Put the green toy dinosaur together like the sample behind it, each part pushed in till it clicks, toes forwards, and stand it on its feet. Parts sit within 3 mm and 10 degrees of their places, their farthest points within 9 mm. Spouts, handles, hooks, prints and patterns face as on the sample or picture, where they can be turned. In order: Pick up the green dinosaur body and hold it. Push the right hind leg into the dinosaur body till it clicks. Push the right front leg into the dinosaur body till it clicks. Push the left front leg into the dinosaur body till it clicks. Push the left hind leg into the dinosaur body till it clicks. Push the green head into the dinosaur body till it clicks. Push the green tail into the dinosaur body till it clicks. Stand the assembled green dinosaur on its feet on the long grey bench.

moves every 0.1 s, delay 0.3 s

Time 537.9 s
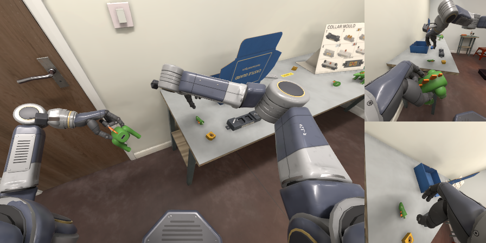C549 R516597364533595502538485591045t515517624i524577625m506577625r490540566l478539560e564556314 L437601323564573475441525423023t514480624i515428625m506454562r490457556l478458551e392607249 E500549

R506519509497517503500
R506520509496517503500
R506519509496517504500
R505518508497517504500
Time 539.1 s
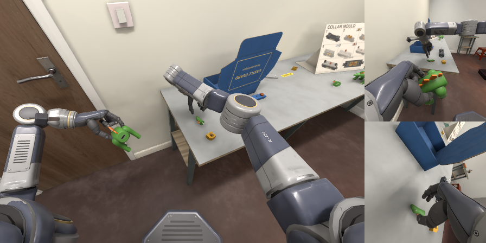C549 R521620374511596473588503547045t515517624i524577625m506577625r490540566l478539560e542566314 L437601323564573475441525423023t514480624i515428625m506454562r490457556l478458551e392607249 E500549

R501500498
R502504497
R502509495
R502515493
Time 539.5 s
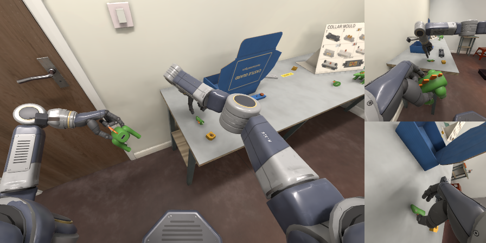C549 R521620374511596473588503547045t515517624i524577625m506577625r490540566l478539560e541566314 L437601323564573475441525423023t514480624i515428625m506454562r490457556l478458551e392607249 E500549

R503519493
R503518493
R502514494501500501500
R502509496
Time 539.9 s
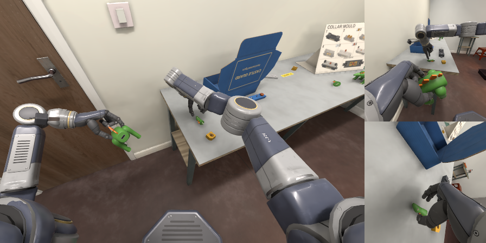C549 R521624372511596473588503547045t515517624i524577625m506577625r490540566l478539560e543569314 L437601323564573475441525423023t514480624i515428625m506454562r490457556l478458551e392607249 E500549

R502505497
hold
hold
Rt500504500i500496500m500496500
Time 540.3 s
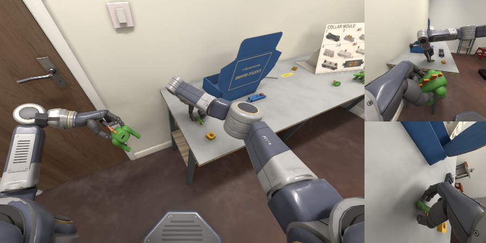C549 R522631370510596473588504547045t515517624i524577625m506577625r490540566l478539560e546573313 L437601323564573475441525423023t514480624i515428625m506454562r490457556l478458551e392607249 E500549

Rt500505500i500495500m500495500
hold
R501500499t500504500i500495500m500495500
Rt500504500i500495500m500495500
